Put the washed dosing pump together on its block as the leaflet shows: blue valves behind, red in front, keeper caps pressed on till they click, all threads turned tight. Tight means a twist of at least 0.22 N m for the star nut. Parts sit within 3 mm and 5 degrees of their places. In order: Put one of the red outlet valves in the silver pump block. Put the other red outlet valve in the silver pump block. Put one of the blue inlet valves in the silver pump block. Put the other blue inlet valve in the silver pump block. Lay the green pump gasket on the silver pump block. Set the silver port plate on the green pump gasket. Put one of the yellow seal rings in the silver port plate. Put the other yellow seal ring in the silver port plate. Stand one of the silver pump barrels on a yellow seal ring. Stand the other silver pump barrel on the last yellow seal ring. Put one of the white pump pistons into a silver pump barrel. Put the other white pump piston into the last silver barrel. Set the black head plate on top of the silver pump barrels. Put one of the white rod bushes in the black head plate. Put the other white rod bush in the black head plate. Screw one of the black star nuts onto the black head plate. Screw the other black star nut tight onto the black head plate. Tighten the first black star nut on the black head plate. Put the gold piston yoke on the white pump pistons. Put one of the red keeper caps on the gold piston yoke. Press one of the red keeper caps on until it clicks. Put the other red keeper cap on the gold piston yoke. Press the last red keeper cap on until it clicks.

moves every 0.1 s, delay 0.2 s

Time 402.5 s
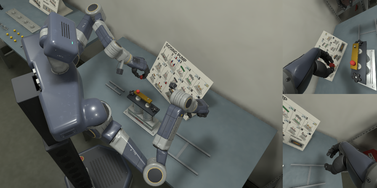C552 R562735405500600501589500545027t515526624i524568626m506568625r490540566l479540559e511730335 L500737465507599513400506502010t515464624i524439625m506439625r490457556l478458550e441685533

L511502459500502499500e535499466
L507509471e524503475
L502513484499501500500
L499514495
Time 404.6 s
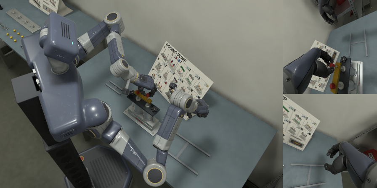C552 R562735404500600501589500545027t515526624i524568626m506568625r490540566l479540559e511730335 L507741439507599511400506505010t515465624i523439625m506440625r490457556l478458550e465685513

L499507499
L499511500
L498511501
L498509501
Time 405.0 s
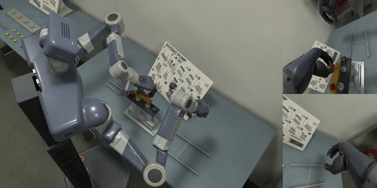C552 R562735404500600501589500545027t515526624i524568626m506568625r490540566l479540559e511730335 L507742439509599513401509505010t515465624i523439625m506440625r490457556l478458550e466686512

L498508500e501502499
L498507500e501502498
L498506500e500501501
hold
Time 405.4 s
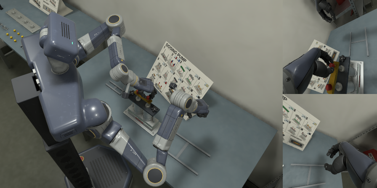C552 R562735404500600501589500545027t515526624i524568626m506568625r490540566l479540559e511730335 L507746439510599513401509505010t514465624i523440625m505440625r490457556l478458550e466688512

L498505500
hold
Lt505488497m501507497
hold
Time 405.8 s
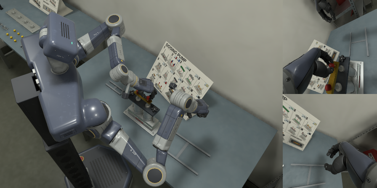C552 R562735404500600501589500545027t515526624i524568626m506568625r490540566l479540559e511730335 L508747439510599513401510505010t513464624i523440625m505439625r490457556l478458550e466688512

Lt502491497i499505498m500504498
Lt499497499i500502500m499501500
Lt498501500i500499500m499499501
Lt499502500i500498500m500497500
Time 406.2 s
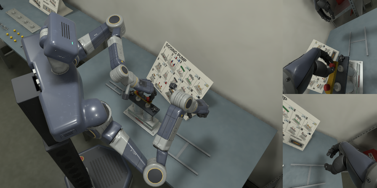C552 R562735404500600501589500545027t515526624i524568626m506568625r490540566l479540559e511730335 L507748439509599513401509505011t516465625i523439625m506440625r490457556l478458550e466688511

Lt499503500i500497500m500496500
Lt500504500i500496500m500495500
Lt500506500i500495500r500502504l500502504
Li500498500l500501503
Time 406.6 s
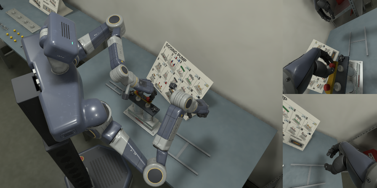C552 R562735404500600501589500545027t515526624i524568626m506568625r490540566l479540559e511730335 L507748439509599513401509505016t514467625i523437625m506437625r490457556l478458550e466688511

Lt501503500m501499500r500502507l501502506
Lr500501504l501501503
L499498501r500500504
L499493501i500499500r500500502l500500502
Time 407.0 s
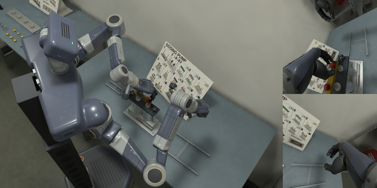C552 R562735404500600501589500545027t515526624i524568626m506568625r490540566l479540559e511730335 L507748439509599513401509505025t514473625i523433625m506433625r490459560l478460554e466688511

L499487501r500500502
L500487500499500500500r500500502
L502489500498500501500l500500502
L506492501496500503500
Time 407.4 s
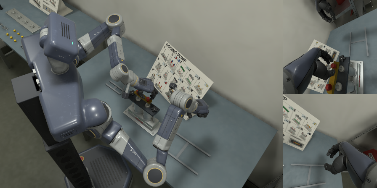C552 R562735404500600501589500545027t515526624i524568626m506568625r490540566l479540559e511730335 L507745439509599513401509505025t515473625i523433625m506433625r490459564l478461558e466687512

L509494501493501505500r500501501
L510497501492501506500
L508499501493500505500
L505503500496500503500
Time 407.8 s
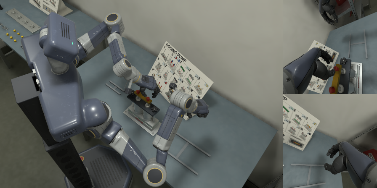C552 R562735404500600501589500545027t515526624i524568626m506568625r490540566l479540559e511730335 L510742439505600507400505505026t515473625i523432625m507433625r490459566l478461559e464688514

L502508500e500504501
L500510500e500503501
L499510500
L498511501
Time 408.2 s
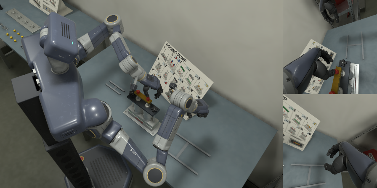C552 R562735404500600501589500545027t515526624i524568626m506568625r490540566l479540559e511730335 L513744439499600500400499505026t515473625i523432625m507433625r490460567l478461560e464691516

L498514502
Lt500501500
Lt500502501
Lt500503501
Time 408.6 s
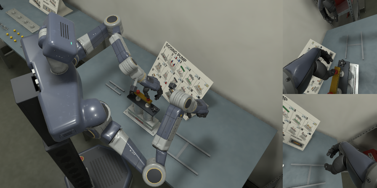C552 R561735404500600501589499545027t515526624i524568626m506568625r490540566l479540559e511730335 L513745438500600500400500505024t515472624i523432625m507433625r490460567l478461560e464692516

L499513502
L498512502t500503502
L498505502t501503502
L498497503
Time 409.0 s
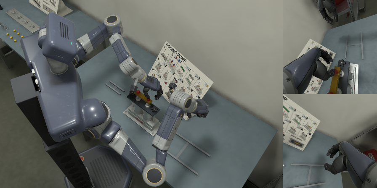C552 R561735404500600501589500545027t515526624i524568626m506568625r490540566l479540559e511730335 L513745438499600500400499505025t515473623i523432625m507433625r490460567l478461560e464692516

L497487503t500504501e496491504
L494477505t500502500e494487504
L485475514t500499499e485488514
L476480524e475492524
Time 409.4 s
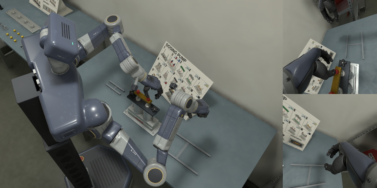C552 R562736405500600501589500545027t515526624i524568626m506568625r490540566l479540559e511730335 L513743439499600500400499505028t515475625i523432625m507433625r490460567l478461560e463690516

L470485533e466496530
L466489538e458499533
L465492540e452504533
L464493540e446508531
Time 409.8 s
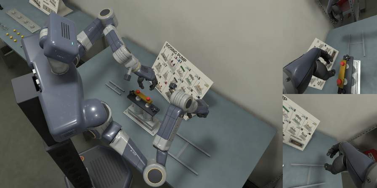C552 R561735404500600501589500545027t515526624i524568626m506568625r490540566l479540559e511730335 L507735446500600500400500505027t516474624i523432625m507433625r490460567l478461560e453686525

L464493539e441511528
L465493538e439514522
L467493536e439516516
L471494532
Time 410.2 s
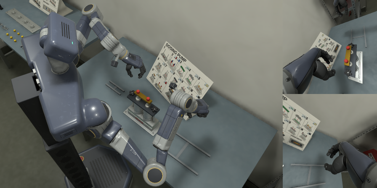C552 R562735405500600501589500545027t515526624i524568626m506568625r490540566l479540559e511730335 L490731466500600500400500505027t516474624i523432625m507433625r490460567l478461560e430689538

L479496524
L486498515
L493499507
hold
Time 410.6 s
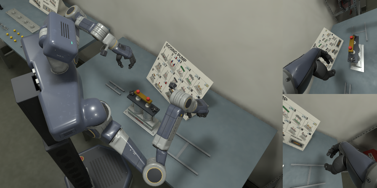C552 R561735405500600501589500545027t515526624i524568626m506568625r490540566l479540559e511730335 L478728480500600500400500505027t516474624i523432625m507433625r490460567l478461560e407696543

hold
L499499499
hold
hold
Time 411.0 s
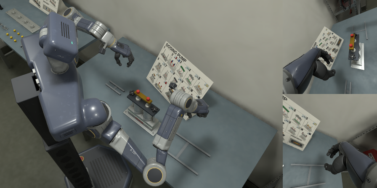C552 R562735405500600501589500545027t515526624i524568626m506568625r490540566l479540559e511730335 L477728482500600500400500505027t516474624i523432625m507433625r490460567l478461560e404698543

hold
hold
hold
L499500499
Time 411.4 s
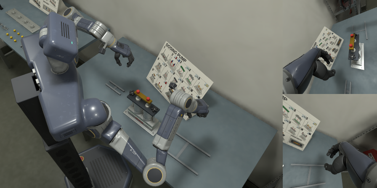C552 R561735405500600501589500545027t515526624i524568626m506568625r490540566l479540559e511730335 L477728481500600500400500505027t516474624i523432625m507433625r490460567l478461560e404697543

hold
L499500499
hold
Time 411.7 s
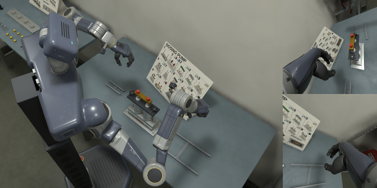C552 R562735405500600501589500545027t515526624i524568626m506568625r490540566l479540559e511730335 L477728481500600500400500505027t516474624i523432625m507433625r490460567l478461560e404697543

hold
hold
hold
hold
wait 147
done
